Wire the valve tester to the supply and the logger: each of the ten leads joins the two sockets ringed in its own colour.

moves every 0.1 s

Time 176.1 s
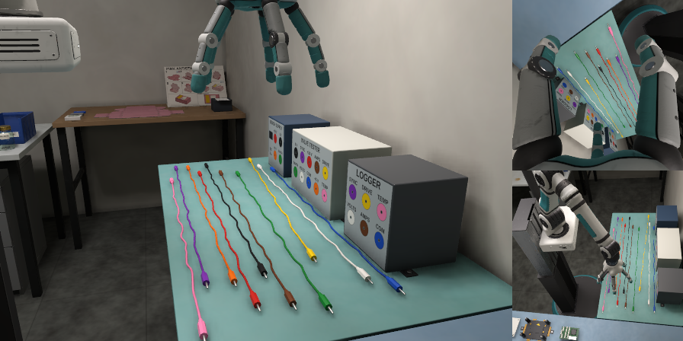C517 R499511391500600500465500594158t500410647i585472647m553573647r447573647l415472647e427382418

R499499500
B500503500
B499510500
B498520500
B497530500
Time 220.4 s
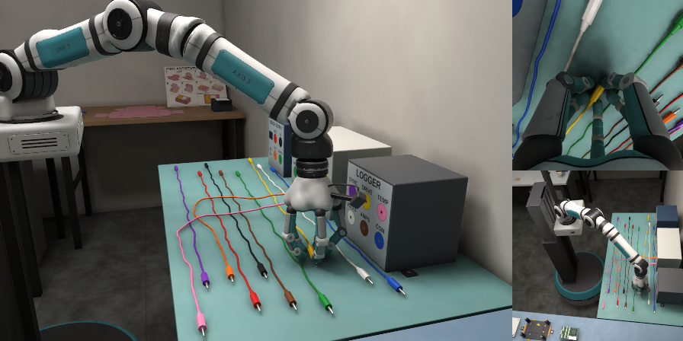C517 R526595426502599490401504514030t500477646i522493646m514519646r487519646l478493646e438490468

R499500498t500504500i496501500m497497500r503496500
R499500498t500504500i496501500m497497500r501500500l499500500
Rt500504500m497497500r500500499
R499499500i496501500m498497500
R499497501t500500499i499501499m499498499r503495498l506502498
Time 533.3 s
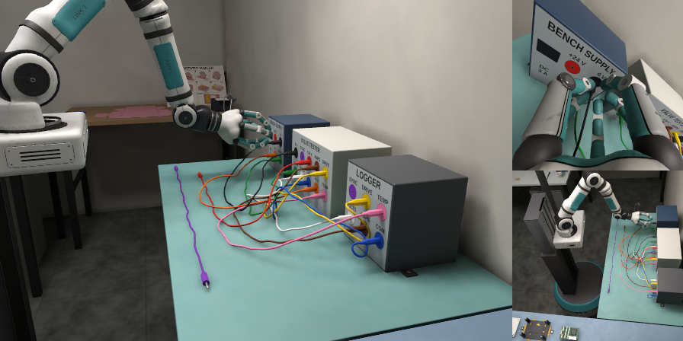C517 R505565557592532524516527405028t500479646i520494646m512518646r487519646l480492646e420453515

R474494493491492507500t500497501i503499501m502502501
R473500492486488509500
R473503492484486510500i501499500m501501500
R474505493483485511500l499501500
R475506494483484511500
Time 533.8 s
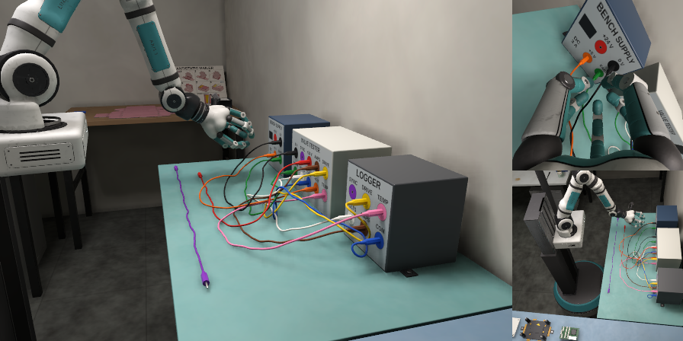C517 R490567554577555533536505407031t500477646i522493646m514519646r486519646l478493646e410442504

R476506494484483510500
R478506494484483509500
R479507495484483509500
R479507496485483509500
R479507496485482510500
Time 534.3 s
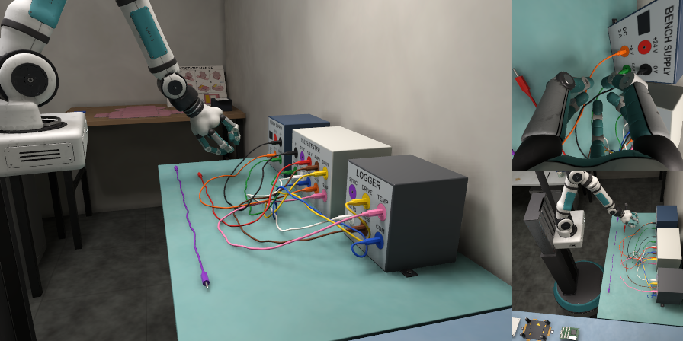C517 R477572552554576535565488425031t500477646i522492646m514520646r486519646l477493646e405436497

R480507496485482511500
R481508497486483512500
R481509497486483512500
R482508497487482512500
R482507497488481513500
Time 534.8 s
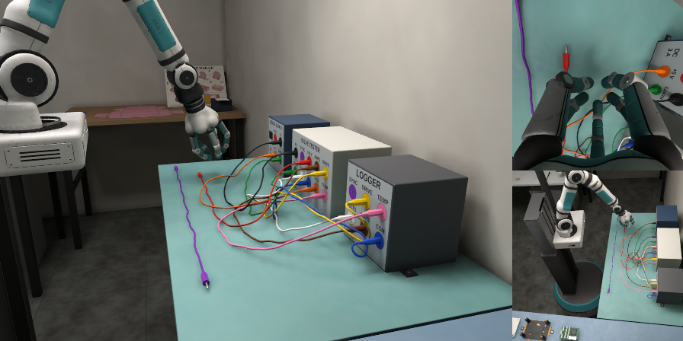C517 R466578550525593526588489454031t500477646i522492646m514520646r486519646l477493646e404436496

R483507497489481512500
R485506497490480511500
R487505498491481510500
R489504498492483509500
R492503498494487506500
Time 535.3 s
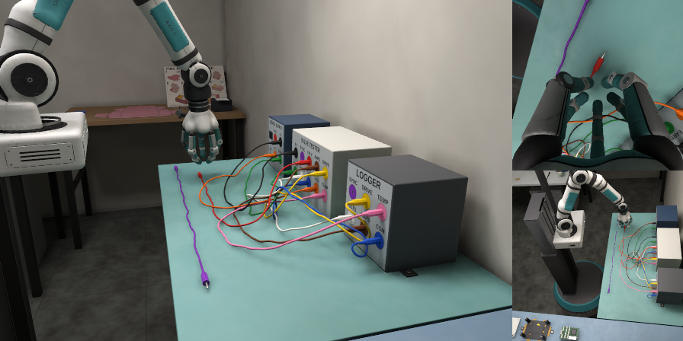C517 R458581549500599513599501488031t500477646i522492646m514520646r486519646l477493646e409439499

R495501498496491504500
R497500499
hold
hold
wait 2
R498504503
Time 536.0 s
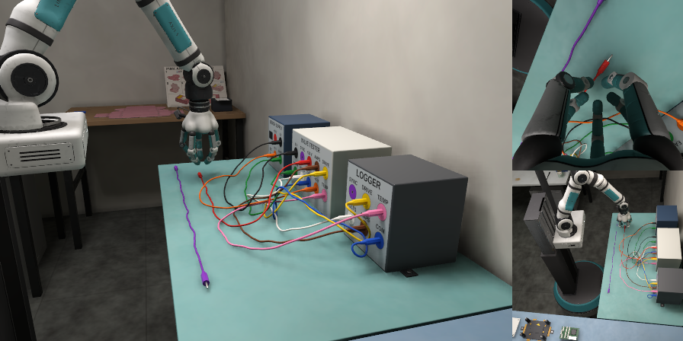C517 R457582549497599510600503494031t500477646i522492646m514520646r486519646l477493646e410440501

R496510507500499500500
R495518513
R494522516500499499500
R494520513500499499500
R496515508
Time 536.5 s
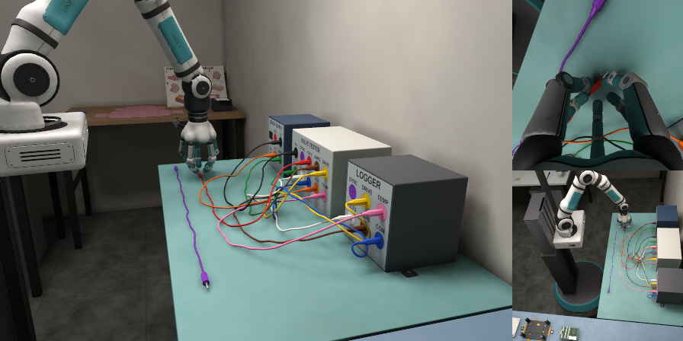C517 R455591556498600510600503495031t500477646i522492646m514520646r486519646l477493646e414445509

R498511503
R499508500
R499504500
R499502500t500501500m500499500r501499500l501500500
R499501500t500505500i497501500m498496500r503496500l505501500
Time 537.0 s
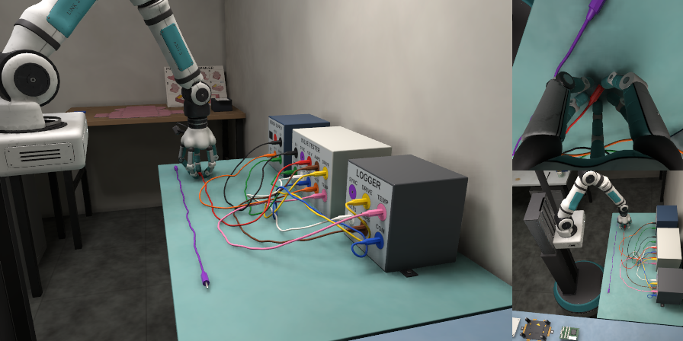C517 R454595557498599510600503495031t500477646i522492646m514519646r486519646l477493646e416448511

R499500501
R499500502t500505500i497501501m497496500r503496500l505501500
R499500502t500504500i497501501m497496500r500499500l501500500
R499500501i496502500
R499500500i496502500r500500499l500500499
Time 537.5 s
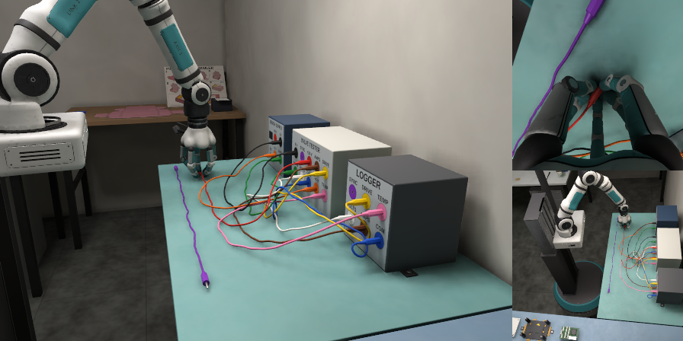C517 R454595558498599510600503495021t500484647i518494646m510514647r488517647l480493647e415448512

R499497499t500501499i498501499m499498499r503496498l505502498
R499495498
Rt500501499m499499499r503495498l505502498
R500497499m499499499
hold
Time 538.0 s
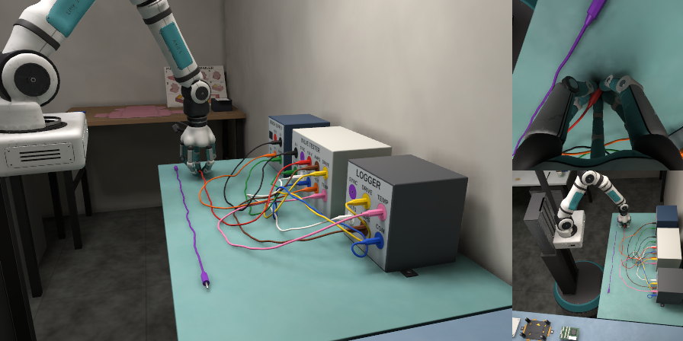C517 R454594558498599510600503495017t500485645i517494646m509512646r490516646l483493646e415447511

Ri498501499
Rt500503499i495502497m498497498r503494497l506503497
R499497499t500510495i485505491m492489492r509486491l516507491
R499494498t500517490i475508483m486481484r515477483l526510483
R500488495t500519487i470510477m484479480r517473477l529512477
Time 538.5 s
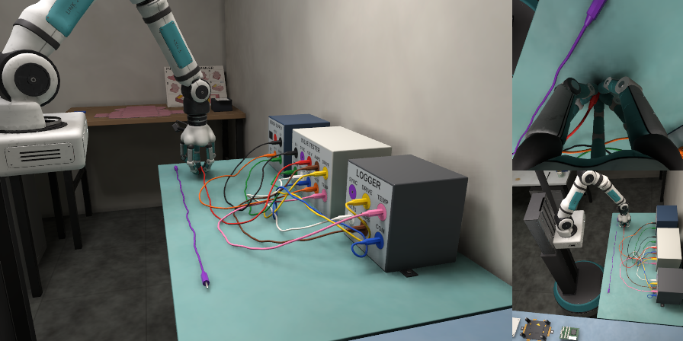C517 R454593558498599510600503495007t500490644i512496643m506508642r494513644l487493645e414447511

R502483491t500517488i476508481m486481482r514475479l526513479
R504480482r513475480
R506481477t500516489r512475480l525513480
R504488484
hold
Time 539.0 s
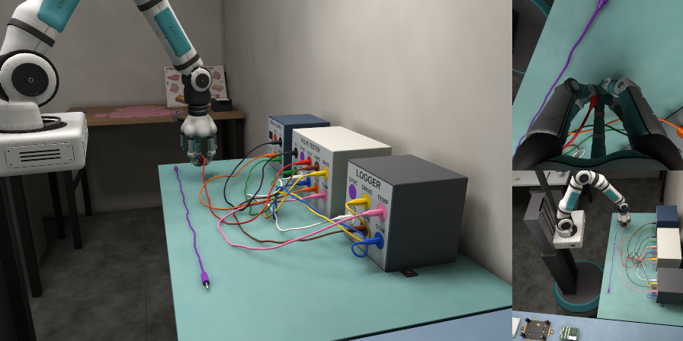C517 R456584550498599510600503495006t500490643i512496643m506508642r495513644l488493644e411441503

R499499499
Ri476509480m486481483r511474480
R499498499
R497495499501503500500
R493491499503506499500
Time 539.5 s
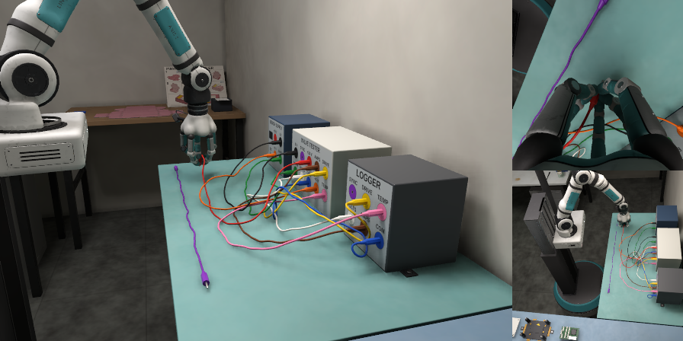C517 R456584551498599511600503494006t500490643i512496643m506508642r494513644l488493644e410441502

R488484499506512497500r511474480l524514480
R486478499509517497500
R489476500511520496500
R494477502511522495500
R500479505512522494500i475510479m487481483r510473480l524515480
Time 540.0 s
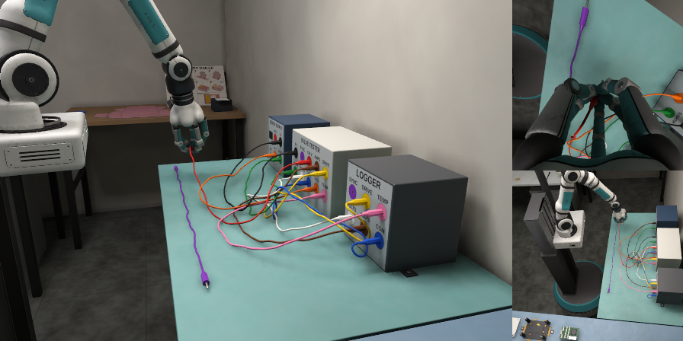C517 R451573552511596525593499463006t500490643i512496643m506508642r494513644l488493644e398433493

R507481508513520493500
R516483511513519491500
R524486513512519489500
R532490516512519488500
R537493517513519488500r509473480
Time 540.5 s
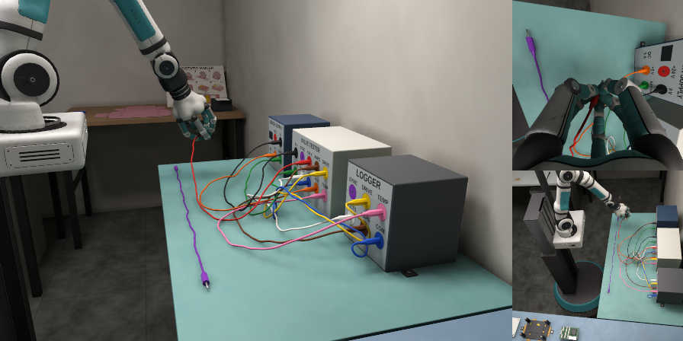C517 R462565559539584538572498431006t500490643i511496643m506508642r494513644l488493644e394432491

R540497517514519489500
R541500517514519490500
R540503516513520492500
R538505514513520493500
R536506513514521494500t501515489i475510478r508472480l524516480
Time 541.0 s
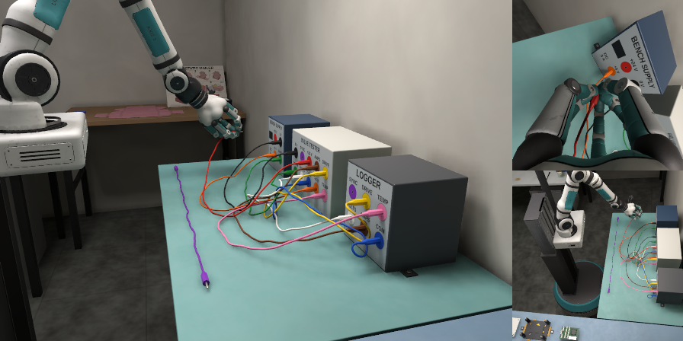C517 R485565568565566537543508410006t500490643i511496643m506508642r494513644l488493644e405439504

R534507513513521494500
R532507512512520493500
R529507510511518493500
R522505508508513495500
R513503505505508497500t501515490i474510477m488481484l523517480
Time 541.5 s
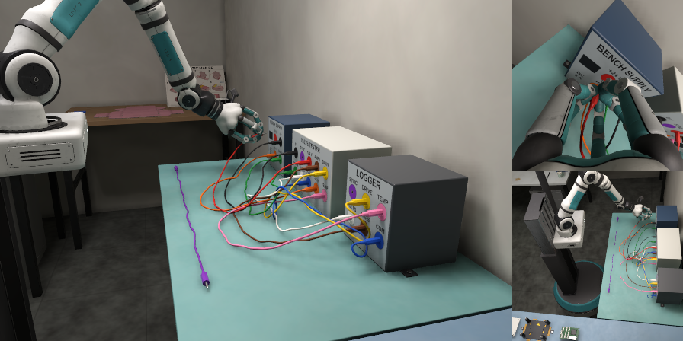C517 R502569574582552524512525404006t500490643i511496643m506508642r494513644l488493644e414450517

R506501501503504498500
hold
Rt501515490i474511477r507471480
R499499499
hold
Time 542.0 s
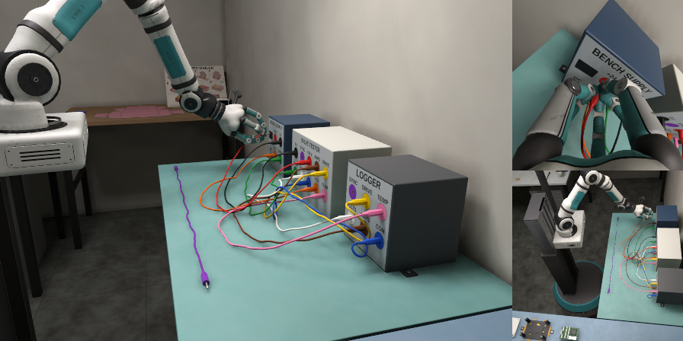C517 R503569575584550522509527404006t500490643i511496643m506508642r494513644l487493644e415452518

hold
R502499496498500505500
R505498494497500510500t501515490i474511476m489481484l523518480
R507497493497500513500
R506498493497499512500
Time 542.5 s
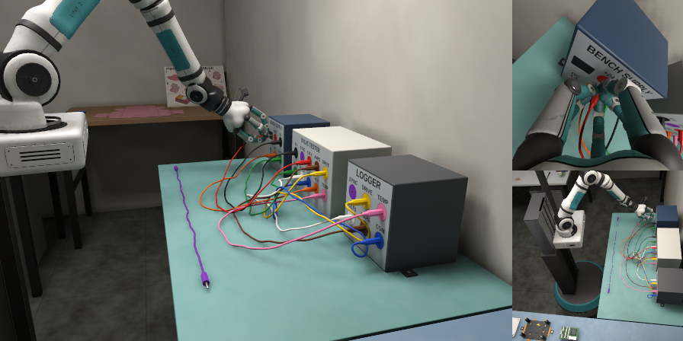C517 R506569572576562520505524403006t500490643i511496643m506508642r494513644l487494644e415450515

R505500495499499507500
R505503498t501515490r506470480l523519480
R504504498
R502503498
R501501498
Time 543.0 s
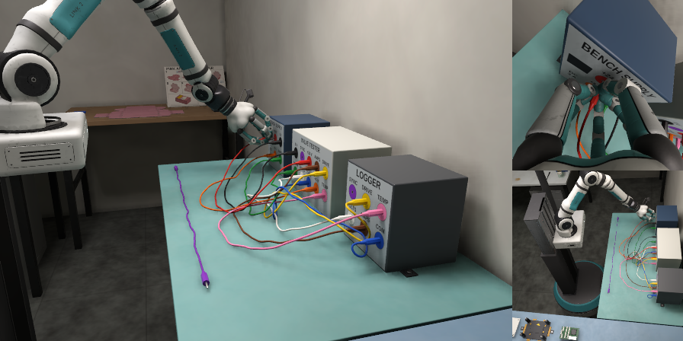C517 R507571572573565520505524403006t500491643i511496643m505508642r493513645l487494645e417450514

R502501499
R502500499
R502498500
R503498500t501514490i474511475r506469478
R503498500
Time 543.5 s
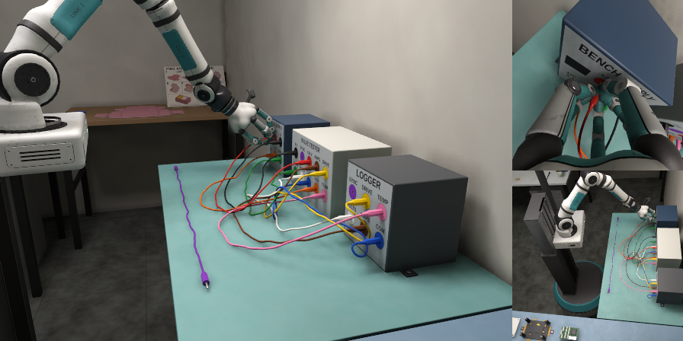C517 R509572572573565520505524403006t500491643i511496643m505508642r493513645l487494645e418451514

hold
Rt501514491m490481485r506469479l523520480
R500498499500500500500
hold
hold
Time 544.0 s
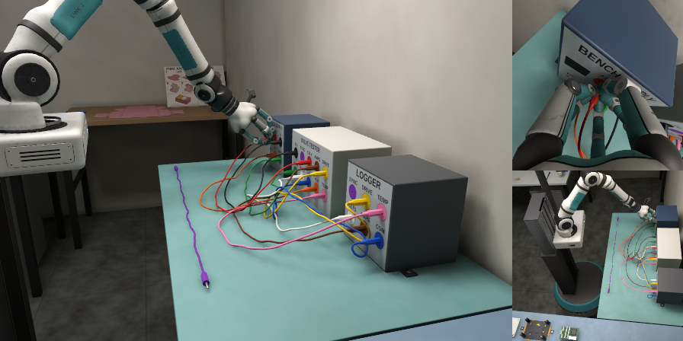C517 R509571572573566520505523403006t500491643i511496643m505508642r493513645l487494645e418451514

R500499498501500493500t501517487i470512469m488477480r510466473l527522473
R499500498503500486500t501521483i466513462m485473474r513463466l532523466
R498501499505500484500t501522482i465513461m484473473r514462465
R498500499505500483500t501521483l532523466
R498499499505500483500t501521484
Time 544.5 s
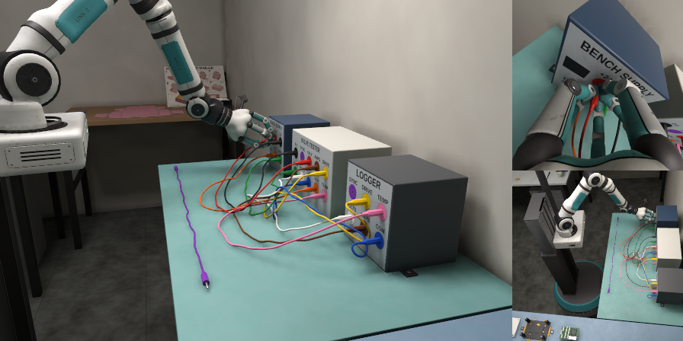C517 R509572572587545523511527404005t500492642i509498642m505508642r493513644l488494644e419455519

R498498499505500483500
R500500499505500483500t501521483i471509472m486472472r514462464
R500499499504501485500
R501498499501501495500
R503496500498500507500t501521483l532524465
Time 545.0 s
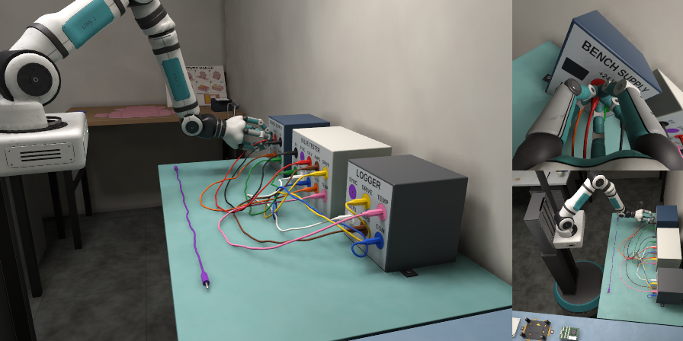C517 R509572572594526524516530406005t500492642i508498641m505508642r494512644l488494644e422463525

R505495500497500512500
R506496500497500511500
R506498501499500504500
R507499501501500497500
R509500501502500493500
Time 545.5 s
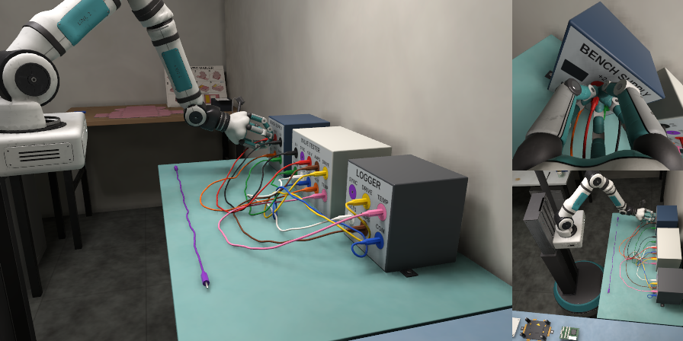C517 R510572572590536524514529405005t500492642i508498641m505508642r493512644l488494643e421459522

R512500502503500491500
R512499502502500493500t500522482m481473469r521468466l535514467
R512499502
R514499503
R515500503
